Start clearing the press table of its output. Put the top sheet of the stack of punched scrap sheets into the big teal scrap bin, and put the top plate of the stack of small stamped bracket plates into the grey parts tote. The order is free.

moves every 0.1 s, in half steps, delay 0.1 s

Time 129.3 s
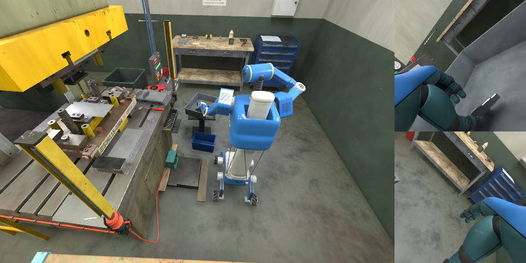C544 R660705645500600500511500599096t515488623i521606624m504606625e724688581 L508817697489593536527538411037t515480624i521428625m503428625e530753581

L499408498t500519500i500481500m501482500
L501378497t500526501i500471500m500472501
L500380493t500533495i500466494m500464496
L496386486t500530490i500466485m500465488
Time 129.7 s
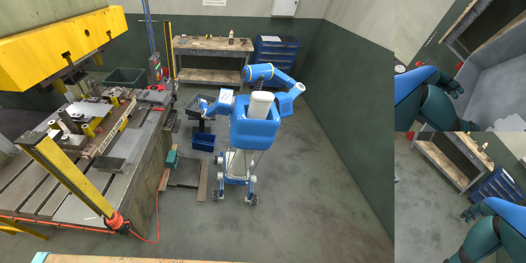C544 R660705645500600500511500599096t515488623i521606624m504606625e724688581 L507804697489593536527538411070t515496625i521410626m504411626e525754576

L488394477499498498500t501529482i500473483m500473485
L482402462499490498500t499520485i500482487e464496472
L478408448499480498500i500490492m500490492e477502470
L471418433499472498500t499504496i500496497m500495496e485510464
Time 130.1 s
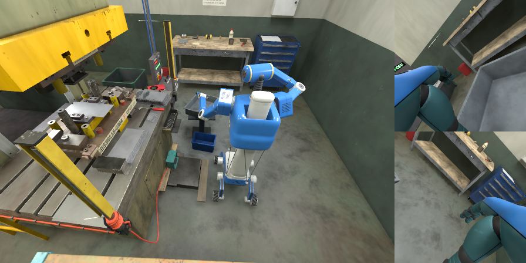C544 R660705645500600500511500599096t515488623i521606624m504606625e724688581 L506784693489593535529537412096t516532610i521374610m504375612e517754571

L465426423499468498500
L461430416499468498500
L459432413496468498500
L459432410496468498500
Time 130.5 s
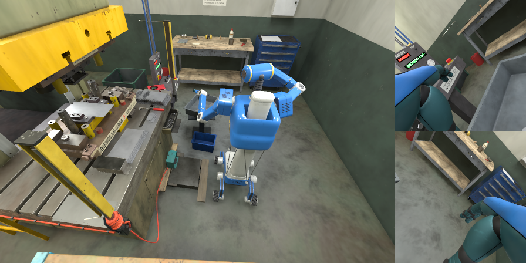C544 R660705645500600500511500599096t515488623i521606624m504606625e724688581 L499769679483593532546536419096t515536606i521370607m504370608e515756563

L459432410497466499500
L459432410497466499500
L458432411497468499500
L458432411496468498500e480490482
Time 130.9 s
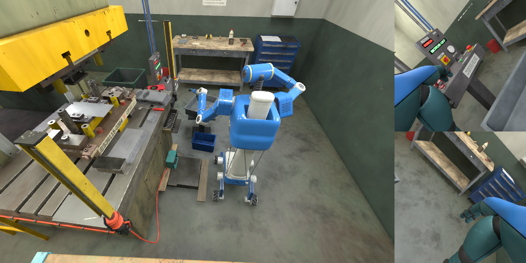C544 R660705645500600500511500599096t515488623i521606624m504606625e724688581 L491757662478594527563535430096t515536606i521370607m504370608e512757556

L456434412496468498500e478488487
L456432412498468497500e479486492
L458432411499468498500e479488496
L458432411497466499500e476482498
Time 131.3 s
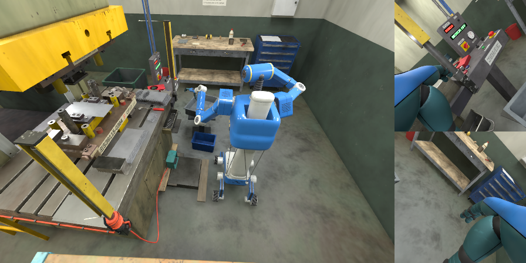C544 R660705645500600500511500599096t515488623i521606624m504606625e724688581 L483744645475595521576532444096t515536606i521370607m504370608e509755553

L458432411497466499500
L454432413496468498500
L453434416496468498500
L446438427497468499500e509492541
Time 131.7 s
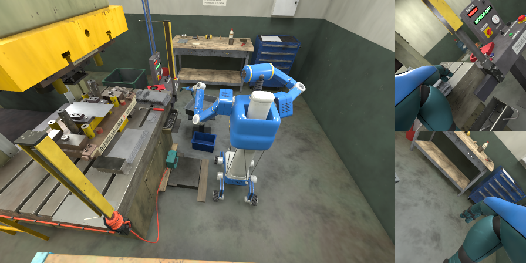C544 R660705645500600500511500599096t515488623i521606624m504606625e724688581 L474731628472595514587531461096t515536606i521370607m504370608e504752552

L439444439497468499500e542508573
L431456456496476498500e532500567
L422462468497484499500
L407468482498492501500
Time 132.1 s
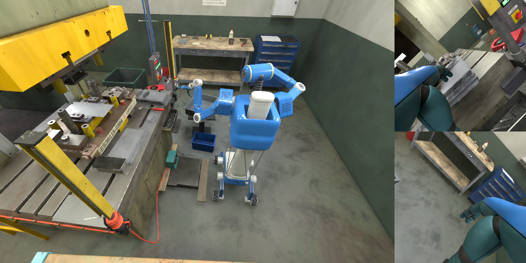C544 R660705645500600500511500599096t515488623i521606624m504606625e724688581 L463721615472596508593529478096t515536606i521370607m504370608e507751562

L400474493
L392482507
L388486517
L387486522
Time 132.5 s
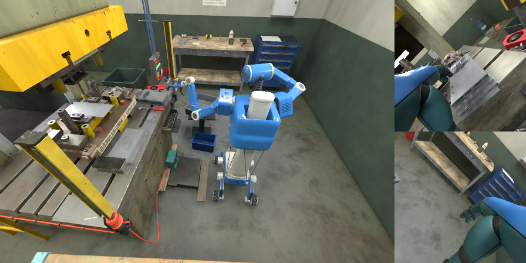C544 R660705645500600500511500599096t515488623i521606624m504606625e724688581 L444716614472596506594528481096t515536606i521370607m504370608e502745564

L393486521
L427490511
L470496504
hold
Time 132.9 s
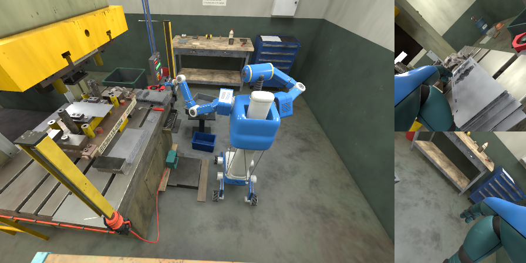C544 R660705645500600500511500599096t515488623i521606624m504606625e724688581 L424715618472596505594528481096t515536606i521370607m504370608e496736567

hold
hold
hold
Lt503499503i502506506m500505507
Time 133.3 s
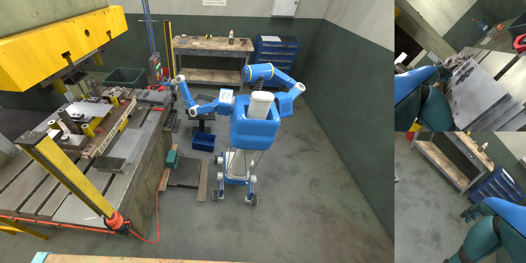C544 R660705645500600500511500599096t515488623i521606624m504606625e724688581 L424715618471596506594529481096t515536606i521370607m504370608e496736567

Lt505498505i501506506
Lt505498505i501506506m500505507
Lt505498504i500506505m500508507
Lt506498503i499507505m500510507
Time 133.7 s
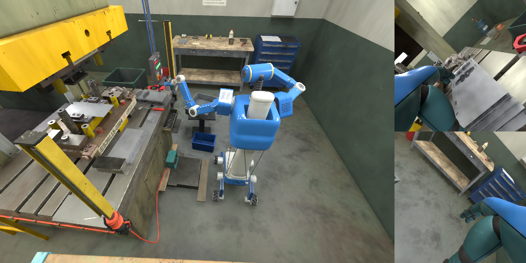C544 R660705645500600500511500599096t515488623i521606624m504606625e724688581 L424715618471596506594529481096t519534611i522376613m504374615e496736567

Lt510499501i499507505m500511506
Lt514500499i499507505m500513506
Lt516501497i500507504m500511504
Lt516501497i500507504
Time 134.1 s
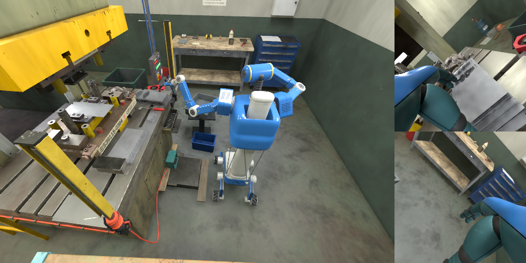C544 R660705645500600500511500599096t515488623i521606624m504606625e724688581 L424715618471596506594529481096t530532614i522383619m504387623e496736567

Lt514500497i500508504m500503501
Lt512501495i499508503
Lt513504493i500505502
Lt513502493
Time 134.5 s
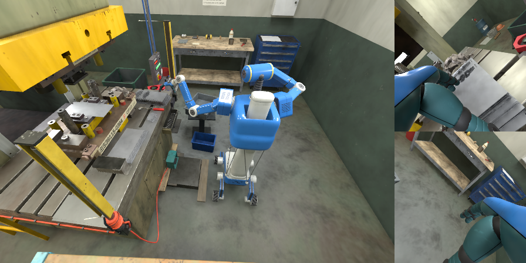C544 R660705645500600500511500599096t515488623i521606624m504606625e724688581 L424715618471596506594529481096t549529611i521393624m504394625e496736567

L478502502501500497500
L439514511498500492500t512501492
L405524518497502488500t511500494
L392528519499502487500t509499495
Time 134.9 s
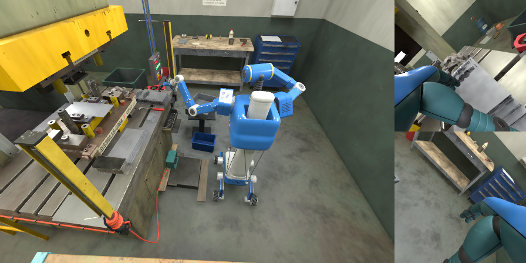C544 R660705645500600500511500599096t515488623i521606624m504606625e724688581 L419716619474596505594527481096t563531604i522394624m504394625e495734568

L392528519499502487500t508499495
L403524517498500489500t511499492
L412520516499500491500t508499494
L428518513500500496500t508499495
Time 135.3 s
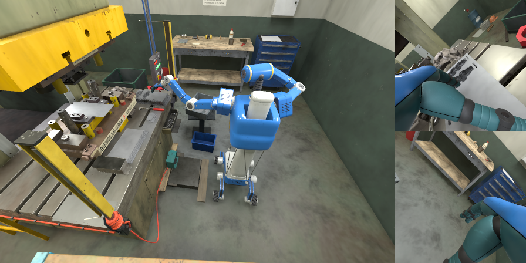C544 R660705645500600500511500599096t515488623i521606624m504606625e724688581 L399723623484599503596517479096t576529597i522394624m504394625e489718572

L444516508501500497500t508498494
L463514504t508499494
L472508503t511500488
L482506501t513498485
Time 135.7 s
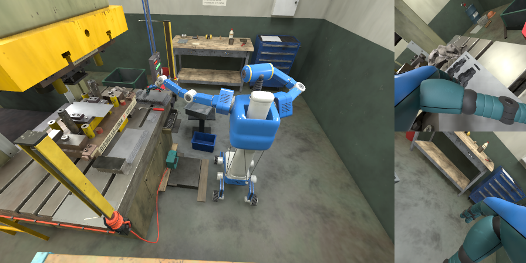C544 R660705645500600500511500599096t515488623i521606624m504606625e725688581 L387727626487599503597513480096t589521592i522394624m504394625e486695576

Lt511501484e503442505
Lt511499484
Lt509496487
hold
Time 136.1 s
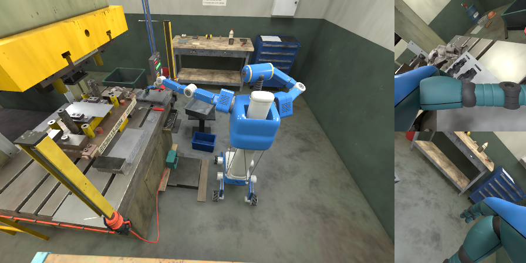C544 R660705645500600500511500599096t515488623i521606624m504606625e725688581 L385728626487599503597514480096t604517574i522394624m504394625e486688576

hold
L505502497e497516499
L505508497e498532497
L507512496e499540498
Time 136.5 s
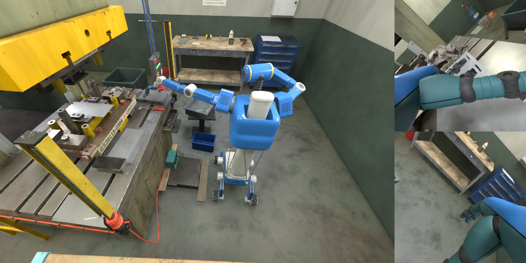C544 R660705645500600500511500599096t515488623i521606624m504606625e725688581 L385729626487599503597514480096t608516567i522394624m504394625e486691576

L507510496e497536499
L510504497
L511500495
L513496494
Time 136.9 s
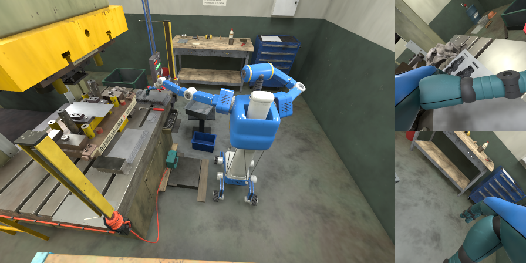C544 R660705645500600500511500599096t515488623i521606624m504606625e725688581 L385731626487599503597514480096t608516567i522394624m504394625e486696575

L513496494
L516496495
L514496496
L513498494
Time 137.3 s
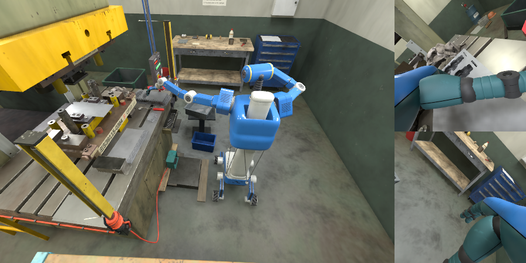C544 R660705645500600500511500599096t515488623i521606624m504606625e725688581 L387731626486599503597514480096t608516567i522394624m504394625e486703574

L513498494
L515500493i499502501m500502500
L516502495i499505502m500504500
L516504495i498509502m500506500
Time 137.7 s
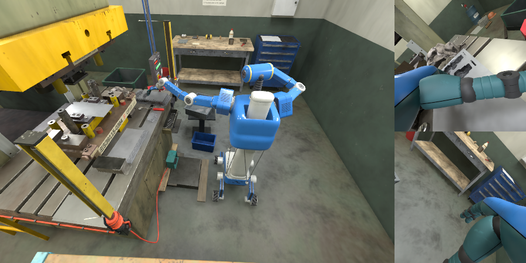C544 R660705645500600500511500599096t515488623i521606624m504606625e725688581 L389731625486599503597514480096t608516567i521393624m504391625e486708573

L518506496i499509503m500507501
L520506495i499508502m500508501
L520506495i500508502m500508502
Li501507502m500508503
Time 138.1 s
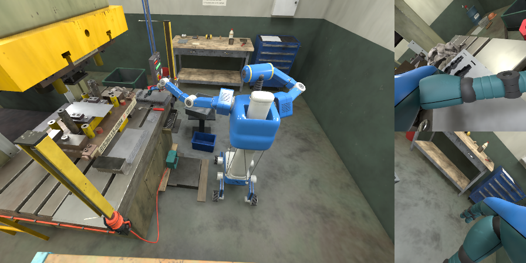C544 R660705645500600500511500599096t515488623i521606624m504606625e725688581 L392731625485599503597515480096t608516567i520396625m504393625e487713572

Li502498499m501503502
Li503490497m501499501
Lm501495500
Lm500493498
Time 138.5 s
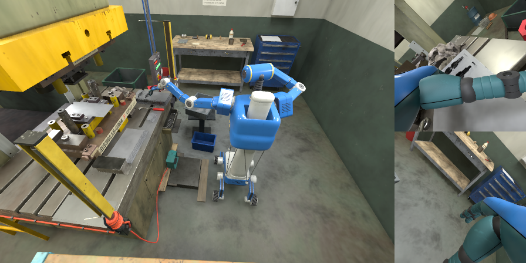C544 R660705645500600500511500599096t515488623i521606624m504606625e724688581 L393731624485599503597516480096t608516567i522397625m504396627e487715571

L504508500i500494498m500492497
L508506498i498500500m500493497
L512502497i498502501m499497498
L518498496i497506502m499504500
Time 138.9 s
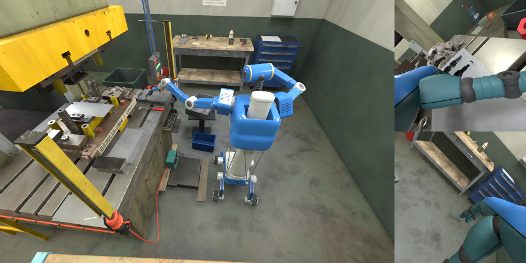C544 R660705645500600500511500599096t515488623i521606624m504606625e724688581 L394732624485599503597515480096t608516567i522391623m504387623e488717571

L525498494i497510503m499512502
L528498492i498512504m500515504
L531500493m501513504
L531502493i501508502m502512504
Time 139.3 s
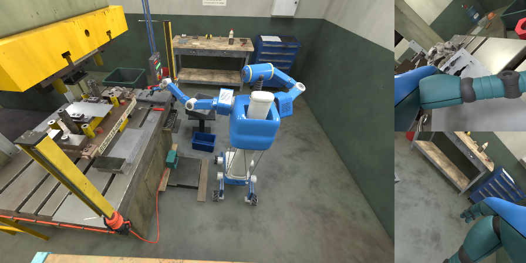C544 R660705645500600500511500599096t515488623i521606624m504606625e724688581 L398731623485599503597515480096t608516567i519398625m503395625e489722569

L531504493i503504501
L531506493i504499500m503507502
L531506493m502503500
L534506494i502497499m501501498
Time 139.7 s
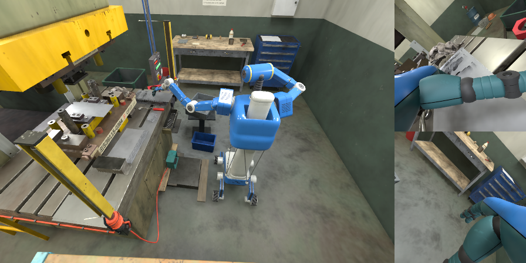C544 R660705645500600500511500599096t515488623i521606624m504606625e724688581 L403731622485599504597516480096t608516567i522399626m505396627e490726568

L534506494i499496498m499500497
L532504495i497495498m496501497
L526502493i495493497m495503499
Li495493497m495507501
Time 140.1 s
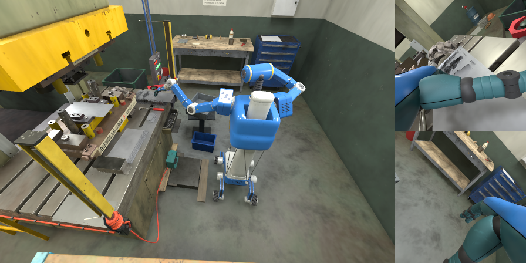C544 R660705645500600500511500599096t515488623i521606624m504606625e724688581 L409732621485599503597515480096t608516567i521393624m504390623e492731567

Li496496498m497511503
Li500501500m500511504
Li503505502m503509505
Lm505509504
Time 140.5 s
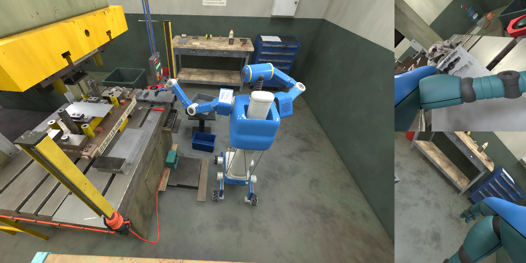C544 R660705645500600500511500599096t515488623i521606624m504606625e725688581 L410732621485599503597515479096t608516567i517389622m501391624e492731566

L504500500m507512504
L504500500i501502501m507514502
L508500502m505514501
L510502501m502510500
